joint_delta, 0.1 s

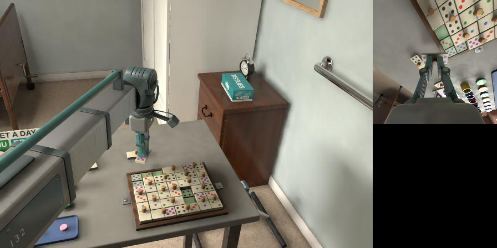R joints 60 88 126 127 0 -87 88, 412 -616 879, 1 -1 -100, -54 84 -1, 11. Torso joints 645. Base. Camera -230 -140 1485, 59 -60 -54, -69 -72 4

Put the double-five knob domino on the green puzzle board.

R504486475475499507256496 B500500500
